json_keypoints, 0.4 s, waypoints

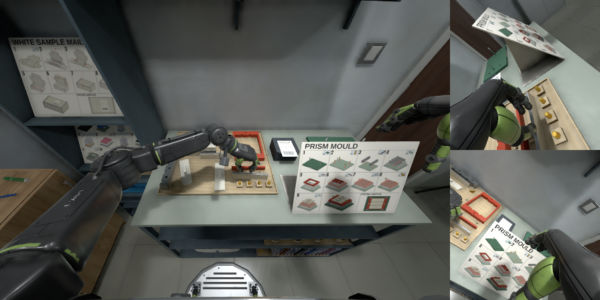R 332 -381 1209, 0 0 -100, 100 1 0, 96, tips 15 -12 123, 21 106 124, 4 106 125, -13 107 122, -28 104 102. L 487 -92 916, 1 -8 -100, -7 99 -8, 22, tips 15 -28 125, 24 -65 126, 6 -65 125, -10 -40 66, -21 -39 59. Base. Head 0 46. Camera 103 -3 1430, 70 0 -72, 0 -100 0
{"right": {"points": [331.9, -381.7, 1328.7, 274.2, -381.9, 1208.6, 390.2, -381.0, 1208.9], "thumb": [14.9, -12.0, 123.1], "index": [21.1, 105.7, 124.2], "middle": [3.9, 106.3, 125.3], "ring": [-12.5, 106.7, 121.6], "little": [-28.1, 104.4, 102.2]}, "left": {"points": [486.6, -82.9, 1036.1, 485.9, -71.1, 914.8, 489.0, -113.3, 918.1], "thumb": [15.1, -27.9, 124.5], "index": [23.7, -65.4, 125.6], "middle": [6.1, -65.1, 125.0], "ring": [-9.7, -40.2, 65.6], "little": [-21.2, -38.8, 59.5]}, "base": [0.0, 0.0, 0.000], "head": [0.000, 0.800]}

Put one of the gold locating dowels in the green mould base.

{"right": {"points": [331.7, -381.5, 1328.9, 274.1, -381.7, 1208.8, 390.1, -380.8, 1209.1]}, "left": {"points": [485.3, -97.7, 989.6, 485.7, -86.9, 868.3, 485.4, -128.5, 871.8], "thumb": [15.1, -28.0, 124.5], "index": [23.9, -64.8, 125.7], "middle": [6.0, -64.9, 125.5], "ring": [-9.7, -40.3, 65.4], "little": [-20.8, -38.9, 60.0]}, "base": [0.0, 0.1, 0.000], "head": [-0.002, 0.800]}
